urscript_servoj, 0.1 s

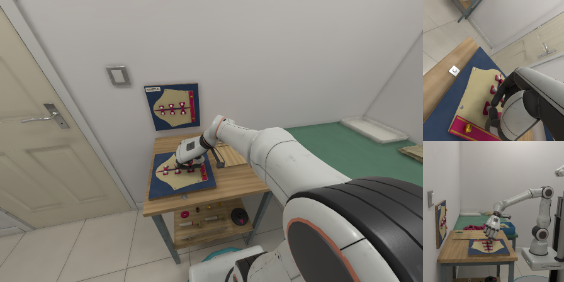R joints 0 -10 123 28 62 -128, 510 122 39, 31 -5 -95, 15 99 0, 0, tips 24 54 155, 26 79 157, 9 62 105, -14 57 94, -30 56 85. Torso joints 271. Base. Head -14 37. Camera 25 136 553, 78 -19 -60, -24 -97 0
servoj([0.0036, -0.1782, 2.1484, 0.4888, 1.0740, -2.2298])
rq_move(255)
set_thumb([0.024, 0.054, 0.155])
set_index([0.026, 0.079, 0.157])
set_middle([0.009, 0.062, 0.105])
set_ring([-0.014, 0.057, 0.094])
set_little([-0.030, 0.056, 0.085])
set_torso([0.271])
set_base([0.000, 0.000, 0.0000])
set_head([-0.2376, 0.6381])

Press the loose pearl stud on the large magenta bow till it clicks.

servoj([0.0157, -0.0903, 2.0505, 0.4043, 1.2061, -2.1660])
set_thumb([0.024, 0.057, 0.155])
set_index([0.026, 0.074, 0.157])
set_base([0.000, 0.000, 0.0001])
